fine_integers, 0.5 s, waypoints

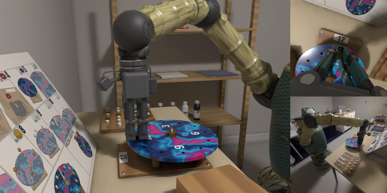R 797 126 75, -1 -1 -100, -10 -100 1, 14. Camera 889 598 284, -23 -94 -25, -97 24 -2
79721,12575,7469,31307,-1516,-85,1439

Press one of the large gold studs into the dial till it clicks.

79654,12605,6575,31284,-1514,-89,509
